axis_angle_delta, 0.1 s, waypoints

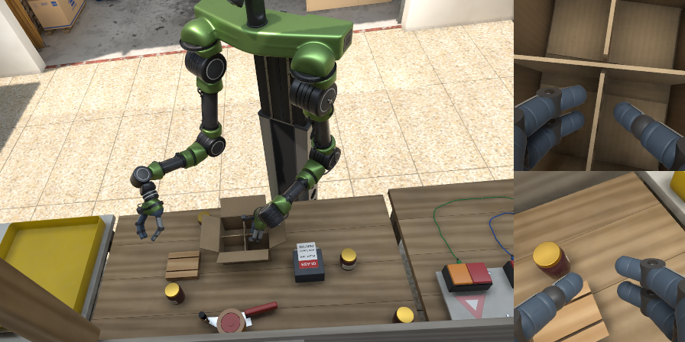R 622 -231 1032, 72 16 -68, 22 -98 0, 26, tips 0 -22 146, 12 21 146, -12 22 147. L 352 68 869, 30 -28 -91, -80 -60 -8, 22, tips 0 20 145, 12 -19 146, -12 -19 147. Base. Camera 955 651 2273, -50 -41 -76, -52 85 -12

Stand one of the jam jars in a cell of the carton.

right position: -0.1 -0.1 0.0; gripper: 2.6; thumb: 0.0 -0.1 0.0; index: 0.0 0.0 0.0; middle: 0.0 0.0 0.0
left position: -0.4 0.5 6.6; gripper: 2.2; thumb: 0.0 0.0 0.0; index: 0.0 0.0 0.0; middle: 0.0 0.0 0.0
base: 0.0 0.0 0.0
